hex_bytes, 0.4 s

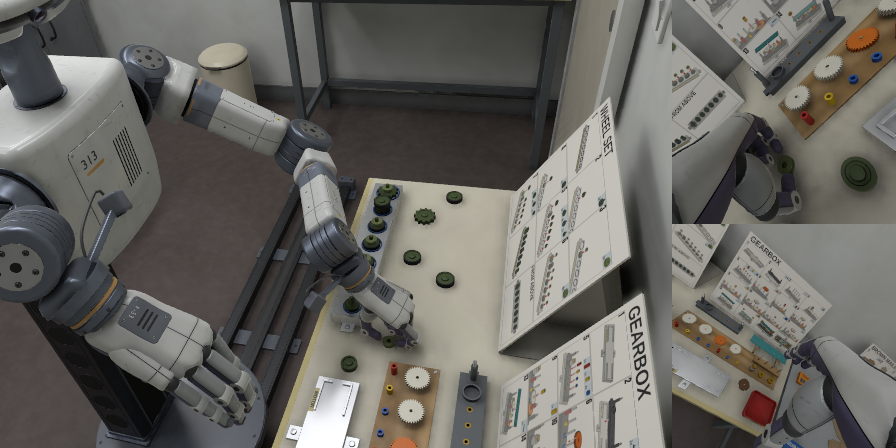R -200 537 358, 0 100 0, 96 0 -26, 96, tips 15 -12 123, 21 106 124, 4 106 125, -13 107 122, -28 104 102. L 15 872 644, 0 100 0, -90 0 43, 16, tips 17 -25 107, 17 -69 108, 7 -44 74, -10 -40 66, -21 -39 59. Base. Camera 872, -6 67 74, 100 9 0

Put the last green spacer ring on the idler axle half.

8008008008008008000008008008008008008008008008008008008008008008008017FE835800800800E7D8007C1800807857805800800800800800800800800800800800800
